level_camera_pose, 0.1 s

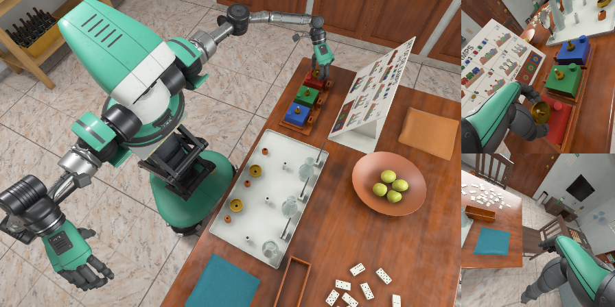R -378 657 97, 0 100 0, 53 0 -85, 96, tips 15 -12 123, 21 106 124, 4 106 125, -13 107 122, -28 104 102. L 301 1002 934, -1 100 1, -38 -1 93, 48, tips 14 -14 124, 23 -76 125, 6 -77 125, -10 -43 56, -22 -42 50. Base. Camera 1092, -9 88 47, 99 10 0
R406664274500600500553500415096t500500500i500500500m500500500r500500500l500500500 L575750484499600501462499593048t500500500i500500500m500500500r500500500l500500500 B500500500

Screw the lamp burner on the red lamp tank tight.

R405664274 L575750484499600501454499589047t500501500i500499500m500499500
